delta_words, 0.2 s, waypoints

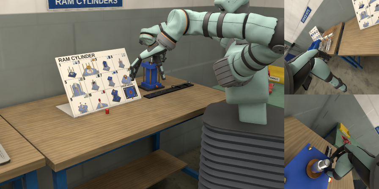R 111 419 1772, 0 100 0, 91 0 42, 5, tips 14 26 90, 15 51 92, 6 37 54. L 23 268 941, 0 100 0, 100 0 0, 81, tips 13 10 103, 18 -89 104, 3 -90 105. Base. Camera 576, 0 33 94, 100 -1 0

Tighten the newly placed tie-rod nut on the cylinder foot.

R right 1 up 1 away 1 ccw 23 open 4t500496500i500504500m500500500 L right 1 tipaway 0 B501500500
